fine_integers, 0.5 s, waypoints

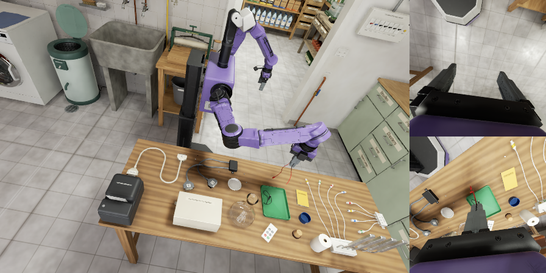R 448 -540 1066, 0 0 -100, 94 -33 0, 1. L 391 274 965, 0 0 -100, 0 100 0, 94. Base. Camera -19 -1170 1790, 4 69 -72, 98 11 16
44781,-54028,106594,-25644,-18129,-6,121,39070,27379,96500,2,-31415,-2,9400,0,0,0

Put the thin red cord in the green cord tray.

42513,-65497,106927,-26374,-17082,28,0,39081,27394,96494,8,-31414,-7,9400,10,0,-3
